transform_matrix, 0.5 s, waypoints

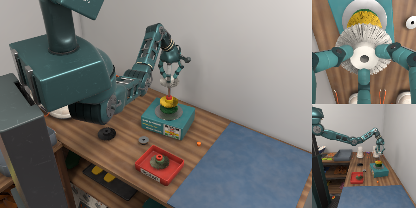R 604 316 1064, 0 0 -100, -97 25 0, 33, tips 0 -26 152, 23 13 152, -20 12 152. Base. Camera -193 -639 1839, 48 64 -60, 80 -60 0
matrix: -0.248 -0.969 0.002 0.604 -0.969 0.248 0.004 0.316 -0.004 -0.001 -1.000 1.064; gripper: 0.033; thumb: 0.000 -0.026 0.152; index: 0.023 0.013 0.152; middle: -0.020 0.012 0.152
base: 0.000 0.000 0.000

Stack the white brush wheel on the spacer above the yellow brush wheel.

matrix: -0.249 -0.968 -0.004 0.604 -0.968 0.249 0.005 0.316 -0.004 0.005 -1.000 1.014; gripper: 0.018; thumb: 0.000 -0.020 0.150; index: 0.015 0.008 0.149; middle: -0.013 0.008 0.149
